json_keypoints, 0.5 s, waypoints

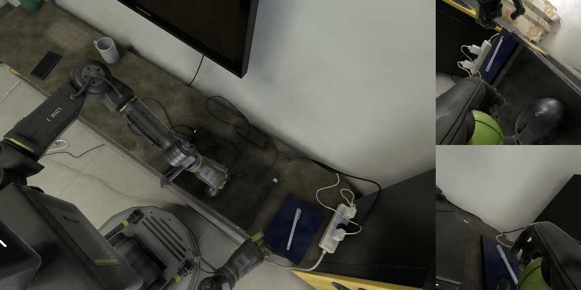R 372 -289 90, 56 -6 -83, 82 -10 56, 24, tips 17 20 106, 16 74 108, 6 43 75, -10 40 66, -22 39 60. L 442 -58 103, 33 2 -94, -6 100 0, 18, tips 15 -24 125, 15 -71 126, 6 -43 75, -10 -40 66, -21 -39 59. Camera 257 -230 1029, 28 25 -93, 67 -74 0
{"right": {"points": [304.6, -282.0, 188.9, 354.0, -287.1, 77.4, 390.1, -291.4, 102.3], "thumb": [16.8, 19.8, 106.4], "index": [16.3, 74.3, 107.6], "middle": [6.2, 43.5, 74.8], "ring": [-9.9, 40.3, 66.4], "little": [-21.6, 39.1, 59.8]}, "left": {"points": [402.7, -60.8, 216.1, 441.1, -38.9, 102.9, 443.4, -77.1, 102.7], "thumb": [15.0, -23.7, 124.9], "index": [15.2, -70.8, 126.0], "middle": [6.4, -43.3, 75.4], "ring": [-9.6, -39.8, 66.4], "little": [-21.0, -39.2, 59.3]}}

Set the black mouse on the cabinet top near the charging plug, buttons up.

{"right": {"points": [304.6, -282.0, 188.9, 353.6, -287.0, 77.2, 390.4, -291.4, 102.6], "thumb": [16.0, 19.6, 106.0], "index": [16.2, 74.4, 107.7], "middle": [6.2, 42.7, 74.2], "ring": [-10.7, 40.4, 66.0], "little": [-21.2, 39.1, 59.4]}, "left": {"points": [402.6, -60.9, 216.0, 438.8, -0.2, 102.9, 445.6, -116.0, 102.4], "thumb": [14.9, 12.5, 123.3], "index": [21.0, -105.4, 123.9], "middle": [4.2, -105.3, 125.2], "ring": [-13.4, -100.4, 122.9], "little": [-28.6, -99.6, 104.8]}}
